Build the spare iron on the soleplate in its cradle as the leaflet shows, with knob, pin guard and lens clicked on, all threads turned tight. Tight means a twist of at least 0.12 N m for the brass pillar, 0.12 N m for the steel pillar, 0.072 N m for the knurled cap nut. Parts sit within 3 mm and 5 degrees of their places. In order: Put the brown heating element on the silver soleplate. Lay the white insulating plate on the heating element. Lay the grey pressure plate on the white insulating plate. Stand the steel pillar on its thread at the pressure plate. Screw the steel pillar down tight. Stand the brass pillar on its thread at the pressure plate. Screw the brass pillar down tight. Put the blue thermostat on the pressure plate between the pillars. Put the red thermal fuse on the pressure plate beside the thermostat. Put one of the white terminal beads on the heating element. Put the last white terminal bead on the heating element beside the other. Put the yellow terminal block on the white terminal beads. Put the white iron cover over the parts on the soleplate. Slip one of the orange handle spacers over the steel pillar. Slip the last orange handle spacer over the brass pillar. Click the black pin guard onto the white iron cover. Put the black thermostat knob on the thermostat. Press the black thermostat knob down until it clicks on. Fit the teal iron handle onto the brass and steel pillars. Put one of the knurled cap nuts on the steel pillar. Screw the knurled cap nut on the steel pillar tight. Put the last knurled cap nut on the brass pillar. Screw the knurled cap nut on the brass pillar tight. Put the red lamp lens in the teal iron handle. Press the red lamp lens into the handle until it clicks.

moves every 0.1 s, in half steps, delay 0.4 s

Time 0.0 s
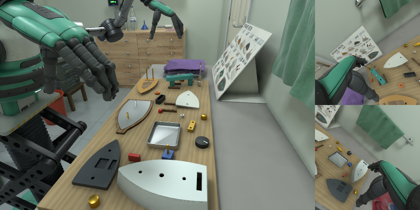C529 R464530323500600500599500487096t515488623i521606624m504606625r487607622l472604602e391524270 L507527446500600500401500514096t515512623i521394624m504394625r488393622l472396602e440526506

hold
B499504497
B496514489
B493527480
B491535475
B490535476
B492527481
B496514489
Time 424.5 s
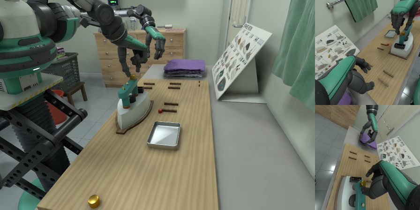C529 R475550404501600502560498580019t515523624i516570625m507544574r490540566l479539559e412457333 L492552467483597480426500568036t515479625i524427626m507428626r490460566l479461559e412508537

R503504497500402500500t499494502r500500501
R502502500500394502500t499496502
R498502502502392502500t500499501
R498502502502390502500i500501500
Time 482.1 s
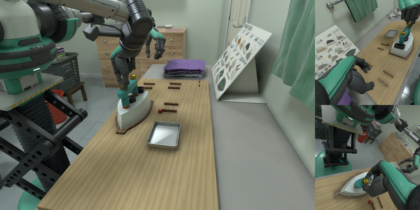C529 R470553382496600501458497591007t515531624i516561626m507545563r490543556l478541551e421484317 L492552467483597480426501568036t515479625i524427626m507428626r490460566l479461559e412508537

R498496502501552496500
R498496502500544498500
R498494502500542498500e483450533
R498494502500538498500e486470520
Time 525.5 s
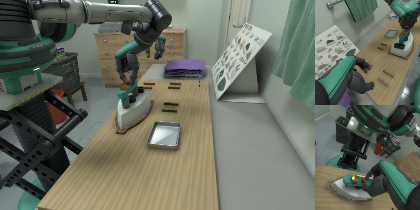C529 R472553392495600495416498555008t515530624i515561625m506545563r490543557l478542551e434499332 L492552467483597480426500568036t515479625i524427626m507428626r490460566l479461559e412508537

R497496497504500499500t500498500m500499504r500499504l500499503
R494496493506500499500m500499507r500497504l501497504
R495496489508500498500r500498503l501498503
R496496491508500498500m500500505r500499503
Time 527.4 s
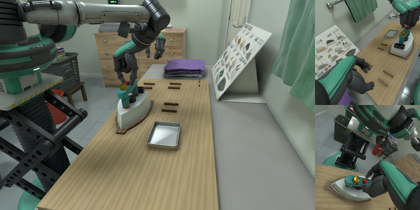C529 R472553390496600501416496555011t515529624i515565625m507544574r490540566l479539560e432500328 L492552467483597480426500568036t515479625i524427626m507428626r490460566l479461559e412508537

Rt500503500i500496500
Rt501505499i501494499
Rt502520493i504480492m500500498r500501498l500501498
Rt504533483i507467482m500500497r500500497l501500497
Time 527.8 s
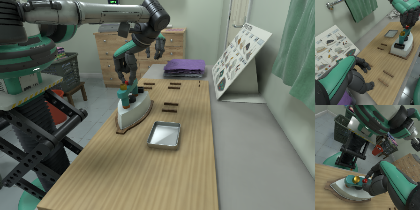C529 R472553390496600501416496554005t515533624i515561625m507544574r490540566l479539560e432500328 L492552467483597480426500568036t515479625i524427626m507428626r490460566l479461559e412508537

Rt505537480i507464478l501501497
Rt506537480i507463478m500500497r500500497l501501497
R500502498m500500497r500500497
R500504500m500500497l500500498
Rm500500497r500500497l500500498
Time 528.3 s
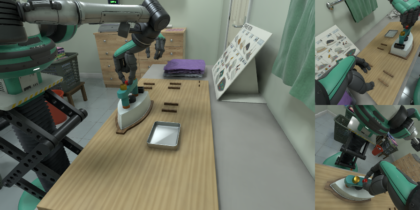C529 R472553390496600501416496555001t514536623i517559625m507544572r490540564l479539557e432500328 L492552467483597480426500568036t515479625i524427626m507428626r490460566l479461559e412508537

hold
Ri508464478m500500497r500501497l500501498
hold
Rt503520493i503480492m500500499r500500499l500500499
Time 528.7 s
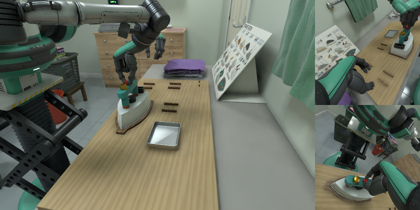C529 R472553390496600501416496554000t514536623i516559625m507544569r490540561l479540555e432500328 L492552467483597480426500568036t515479625i524427626m507428626r490460566l479461559e412508537

R500500500t500501500i500500501m500500502r500499501l500499501
Rt500499500i500501500m500500502
R500498500t500499500i500501500
Rt500498499i500501499
R498496500t500498499i500502499
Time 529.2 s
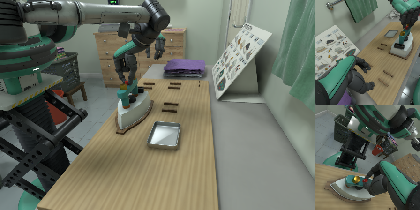C529 R472553390496600501416496554001t514535624i516559625m507544566r490541558l478541552e432500328 L492552467483597480426500568036t515479625i524427626m507428626r490460566l479461559e412508537

Rt500497499i500503499
Ri500503500
Rt501497501i500501501m500500502r500500502l500500502
Ri500501500m500499504l501499504
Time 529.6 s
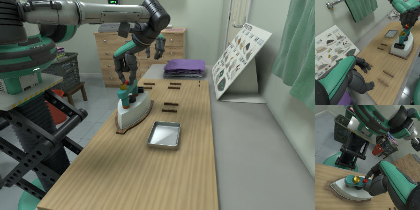C529 R472553390496600501416496554005t514533623i515561625m507544567r490540559l478540553e432500328 L492552467483597480426500568036t515479625i524427626m507428626r490460566l479461559e412508537

Rm499499505r500501504
Rt501503501i500496500m499500505r500501506l501499504
Ri500498501l500500503
Rt501504500i500497500
Rt500505500i500495500
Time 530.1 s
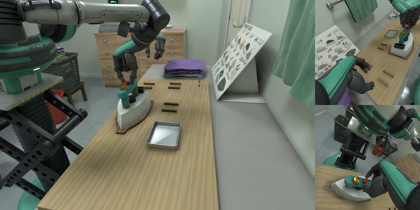C529 R472552390496600501416496555010t514529624i516564625m507544569r490540560l478540555e432500328 L492552467483597480426500568036t515479625i524427626m507428626r490460566l479461559e412508537

Rt500505500i500495500
Rt500502500i500498500
Rt501514495i502486495m500500499r500500498l500500499
Rt503528487i505472486m500500497r500500497l500500497
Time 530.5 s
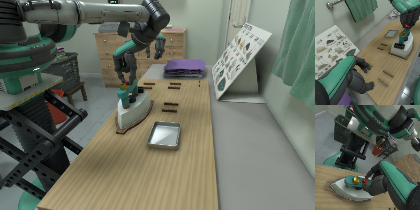C529 R472552390496600501416496555006t515532624i516562626m506544574r490541566l479539559e432500328 L492552467483597480426500568036t515479625i524427626m507428626r490460566l479461559e412508537

Rt505539478i508463477l501500497
Rt505537479i508464478m500500497r500500497
R500506498t505530484i506470482m500500497r499500497l501501498
Rt505530483i506469481m500500497l501500498
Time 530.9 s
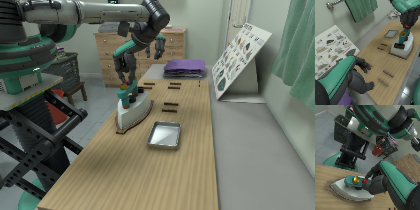C529 R472552390496600501416496555003t515534625i516560626m506544574r490541566l479539559e432500328 L492552467483597480426500568036t515479625i524427626m507428626r490460566l479461559e412508537

Rt506531482i507468480m500500497r500500497l500500498
Rm500500497l500500498
hold
Rt505528485i506471483
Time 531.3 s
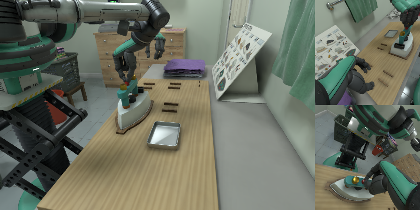C529 R472552390496600501416496555000t514542622i517554624m506544570r490541562l479539556e432499328 L492552467483597480426500568036t515479625i524427626m507428626r490460566l479461559e412508537

R500502500t503512495i503486493m500500502r500500502l500500502
R500500500t501494501i499504500m500499505r500500504l500500503
R500498498t501487503i498511502m500501505l500499503
R500496498t500485503i496513502m500500506l500500502
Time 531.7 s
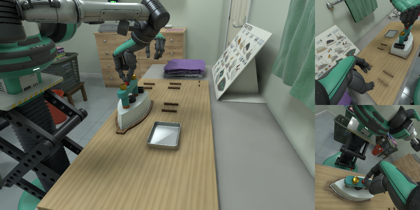C529 R472552390496600501416496555000t514542622i517554624m506544567r490540560l479540554e432499328 L492552467483597480426500568036t515479625i524427626m507428626r490460566l479461559e412508537

R500496498t500486503m500500503r500500502l500500502
R500486500500498500500t500496500i499503500
R498472500500494500500r500500502l500500502
R496466493500482500500t500502500i500499500
